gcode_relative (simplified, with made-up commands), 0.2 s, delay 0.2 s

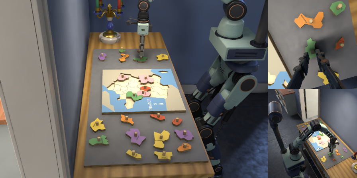R 498 -81 876, 0 0 -100, -8 -100 0, 24. Base. Camera 692 1477 1650, -8 -83 -55, -100 8 3

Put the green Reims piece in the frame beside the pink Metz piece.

G91 G1 X-0.1 Y-0.5 Z-0.6
